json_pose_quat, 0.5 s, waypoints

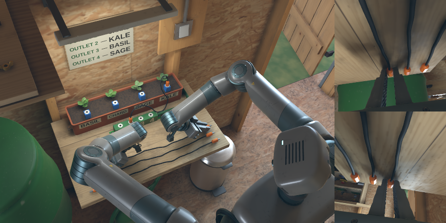R 567 -225 17, -8 -77 -63, 100 -10 0, 14. L 646 318 17, 11 77 -63, -99 14 0, 14. Base. Camera -40 521 1314, 47 -39 -79, -57 -82 7
{"right": {"position": [0.567, -0.225, 0.017], "rotation": [0.286, 0.669, 0.609, -0.318], "gripper": 0.014}, "left": {"position": [0.646, 0.318, 0.017], "rotation": [0.324, -0.591, 0.684, 0.281], "gripper": 0.014}, "base": [0.000, 0.000, 0.000]}

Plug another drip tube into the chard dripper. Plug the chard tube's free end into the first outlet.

{"right": {"position": [0.616, -0.135, 0.092], "rotation": [0.170, 0.799, 0.564, -0.123], "gripper": 0.000}, "left": {"position": [0.701, 0.255, 0.117], "rotation": [0.179, -0.720, 0.662, 0.104], "gripper": 0.000}}
